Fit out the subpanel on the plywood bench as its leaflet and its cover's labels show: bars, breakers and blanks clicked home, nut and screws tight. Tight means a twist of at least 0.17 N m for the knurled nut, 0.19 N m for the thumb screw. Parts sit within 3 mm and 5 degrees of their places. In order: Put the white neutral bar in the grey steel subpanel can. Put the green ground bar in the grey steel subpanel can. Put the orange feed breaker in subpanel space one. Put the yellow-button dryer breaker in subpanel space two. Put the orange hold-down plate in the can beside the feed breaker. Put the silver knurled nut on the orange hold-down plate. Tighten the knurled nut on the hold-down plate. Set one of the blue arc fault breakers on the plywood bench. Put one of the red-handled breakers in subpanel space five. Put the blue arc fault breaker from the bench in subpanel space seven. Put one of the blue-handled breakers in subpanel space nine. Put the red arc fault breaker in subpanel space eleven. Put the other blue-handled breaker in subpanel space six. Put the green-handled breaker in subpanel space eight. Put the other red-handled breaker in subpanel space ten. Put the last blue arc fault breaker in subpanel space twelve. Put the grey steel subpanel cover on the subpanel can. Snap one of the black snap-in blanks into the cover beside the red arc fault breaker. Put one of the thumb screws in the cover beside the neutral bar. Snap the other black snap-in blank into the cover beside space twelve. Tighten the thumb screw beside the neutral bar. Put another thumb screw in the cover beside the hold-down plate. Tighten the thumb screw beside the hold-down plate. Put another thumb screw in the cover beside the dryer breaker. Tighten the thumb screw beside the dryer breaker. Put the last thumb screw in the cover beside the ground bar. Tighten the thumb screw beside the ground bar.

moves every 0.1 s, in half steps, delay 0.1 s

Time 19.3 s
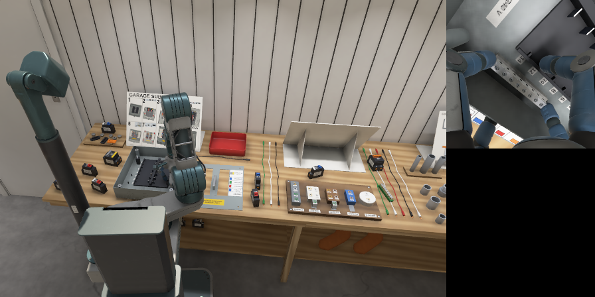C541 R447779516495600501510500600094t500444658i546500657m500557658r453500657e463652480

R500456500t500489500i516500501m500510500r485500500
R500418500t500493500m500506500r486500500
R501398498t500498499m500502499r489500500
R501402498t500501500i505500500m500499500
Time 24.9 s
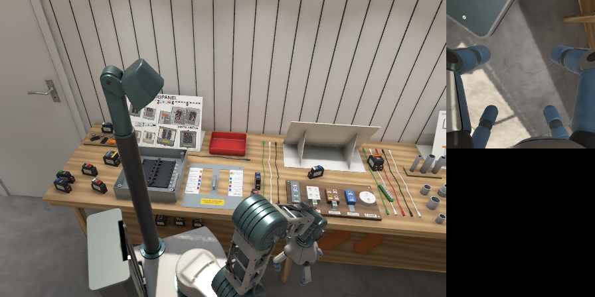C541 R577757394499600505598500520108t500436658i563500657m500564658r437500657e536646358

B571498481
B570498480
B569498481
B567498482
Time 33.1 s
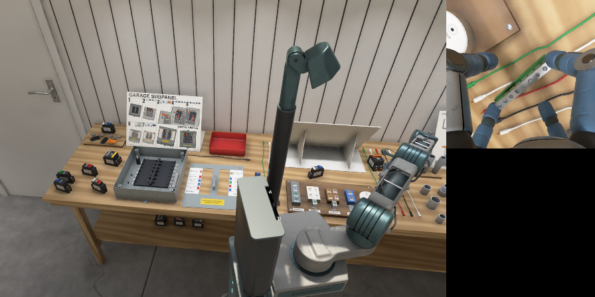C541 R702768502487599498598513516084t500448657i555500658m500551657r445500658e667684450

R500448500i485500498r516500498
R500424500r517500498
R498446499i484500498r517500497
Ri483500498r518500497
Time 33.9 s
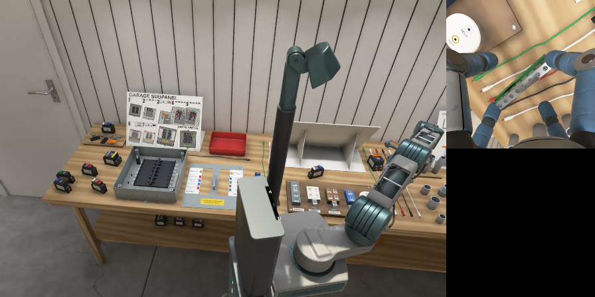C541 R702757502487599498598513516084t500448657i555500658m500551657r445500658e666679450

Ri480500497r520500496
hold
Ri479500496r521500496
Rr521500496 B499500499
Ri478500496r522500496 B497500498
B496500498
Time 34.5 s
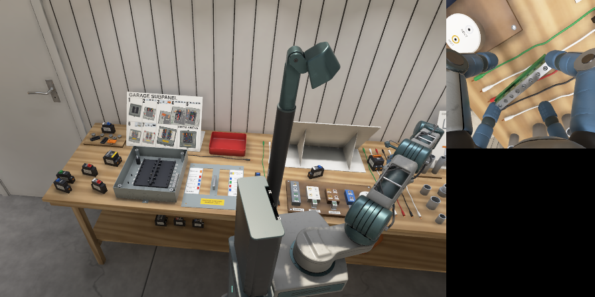C541 R701757502487599498598514516084t500448657i555500658m500551657r446500658e665679449

Ri477500495 B496500497
Rr523500495 B496500497
Ri476500495 B495500496
Ri476500495r524500495 B493500496
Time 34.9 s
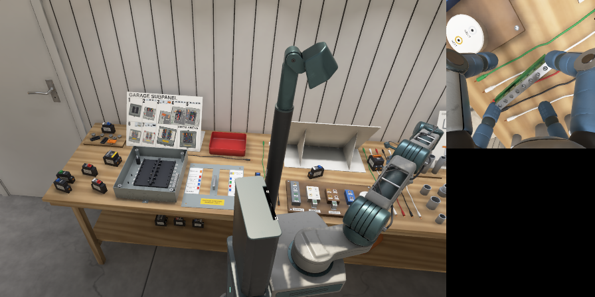C541 R700757500487599498598514515084t500448657i555500658m500551657r446500658e664679448

Ri475500495 B492500496
Rr525500495 B492500496
B492500495
Ri474500494r526500494 B492500494
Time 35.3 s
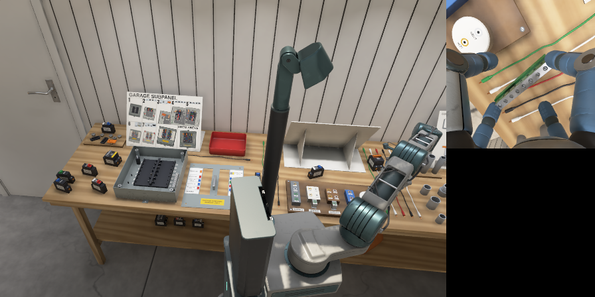C541 R698757498487599498598513514084t500448657i555500658m500551657r446500658e661679447

B491500494
Ri473500494 B490500495
Rr527500494 B490500495
Ri472500494 B490500494
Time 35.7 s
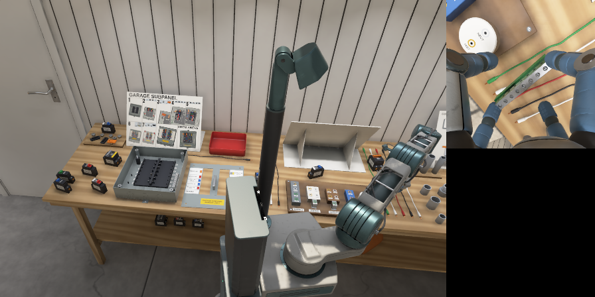C541 R696757495487599499598513512084t500448657i555500658m500551657r446500658e658679444

Rr528500493 B489500493
Ri471500493 B489500494
B489500494
Ri470500493r529500493 B490500494
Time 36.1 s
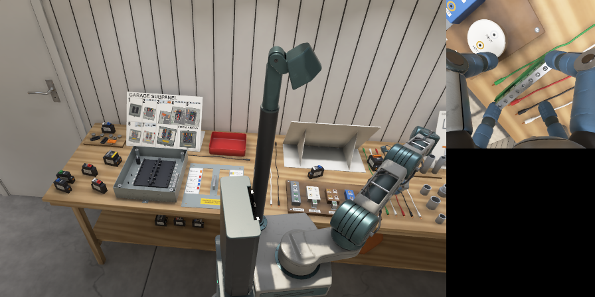C541 R693757492487599499599513510084t500448657i555500658m500551657r446500658e654679442

B490500494
B490500494
Ri469500492r530500492 B489500494
B490500494
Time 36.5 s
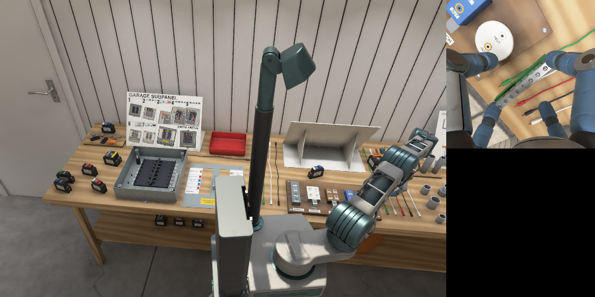C541 R690757489487599499599514508084t500448657i555500658m500551657r446500658e650679440

Ri468500492r531500492 B491500495
B491500495
Ri467500492 B491500495
Ri467500491r532500491 B492500495
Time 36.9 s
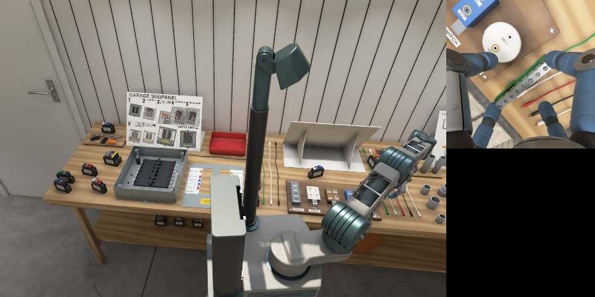C541 R687757487487599499599513507084t500448657i555500658m500551657r446500658e647679438

Ri466500491 B493500496
Rr533500491 B493500497
B494500497
Ri465500490 B495500497
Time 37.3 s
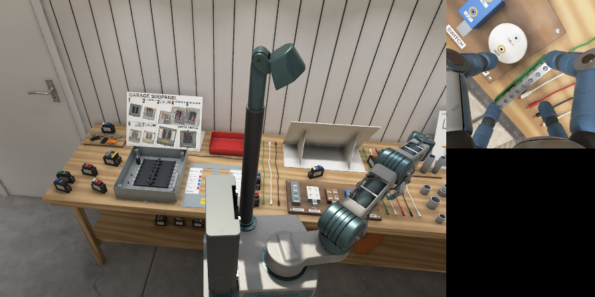C541 R685757485487599499599513506084t500448657i555500658m500551657r446500658e644679437

Rr534500491 B496500497
Ri464500490 B497500498
B497500499
Rr535500490
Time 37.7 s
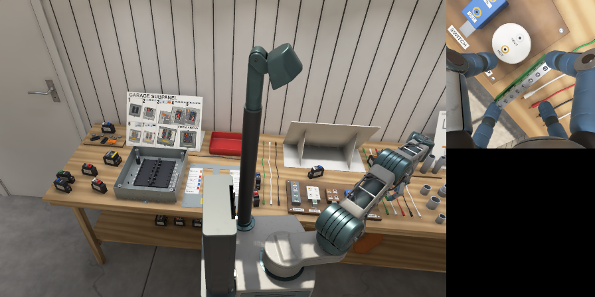C541 R685757484487599500599513505084t500448657i554500658m500551657r446500658e643679436

Ri463500489
B495500497
Ri462500489r536500490 B483500491
B473500485
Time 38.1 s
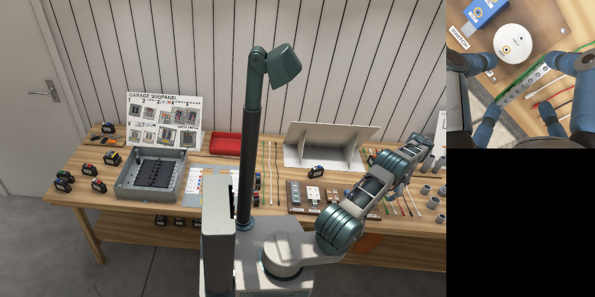C541 R683758482486599500599514504084t500448657i554500658m500551657r446500658e640679435

B472500483
Ri461500488r537500489 B483500488
B494500495
Ri460500488 B499500502
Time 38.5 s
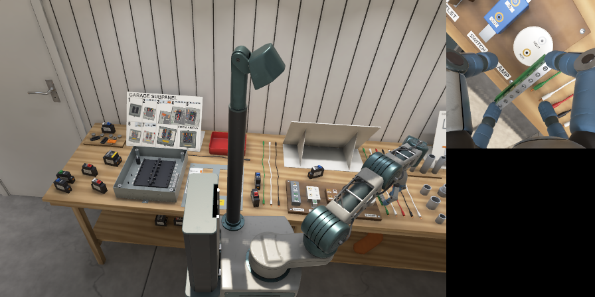C541 R677757477487599500599513500084t500448657i554500658m500551657r446500658e634679431

Rr538500489 B498500504
B496500506
Ri459500487 B495500506
Rr539500488 B494500507
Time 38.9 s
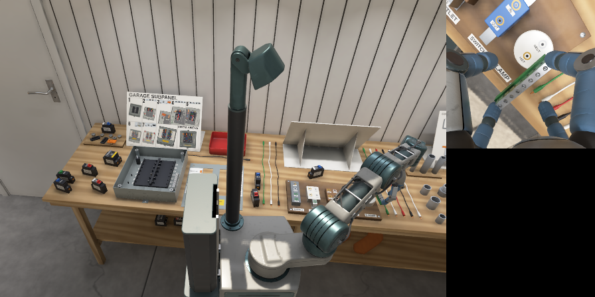C541 R675757479487599500599513501084t500448657i554500658m500551657r446500658e632679432

B493500507
Ri458500487 B492500508
Rr540500488 B491500508
B491500509
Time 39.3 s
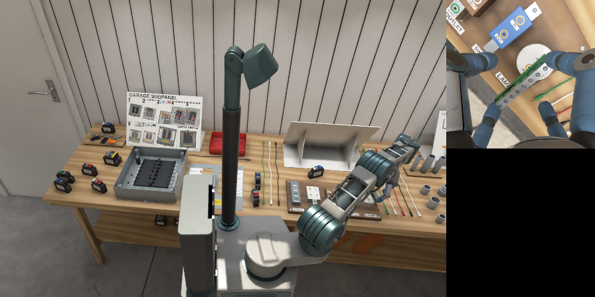C541 R669757482486599500599514504084t500448657i554500658m500551657r446500658e627679434

Ri457500486 B491500510
Rr541500487 B490500510
B489500510
B489500509
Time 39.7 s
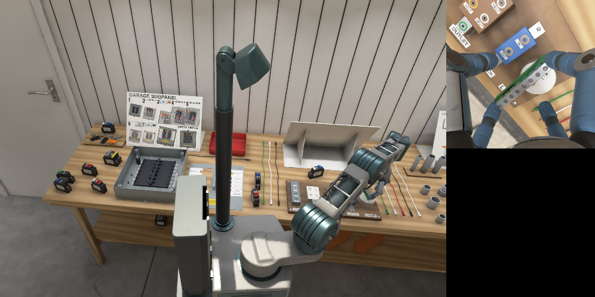C541 R662757486487599499599513507084t500448657i554500658m500551657r446500658e621679437

Ri456500486r542500487 B490500509
B490500509
B491500510
Rr542500486 B491500509
